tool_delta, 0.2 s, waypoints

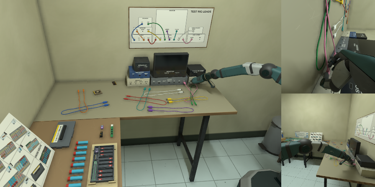R 481 790 1518, 7 67 74, -100 8 2, 11, tips 18 29 106, 18 65 108, 6 43 74. Base. Camera 1633, 1 51 86, 100 -2 0

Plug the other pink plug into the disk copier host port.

R507499495500500500501t500501500i501500500m500500500 B500500500
